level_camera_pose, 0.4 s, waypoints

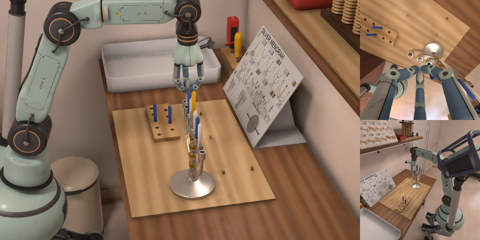R 20 894 1566, 0 100 0, 16 0 -99, 6, tips 0 -11 146, 10 5 146, -10 6 147. Base. Camera 1201, 0 54 84, 100 0 0
R505724641500600500516500401006t500500500i500500500m500500500 B500500500

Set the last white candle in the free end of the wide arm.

R505726641500600500516500401000t500510495i488491492m514492491
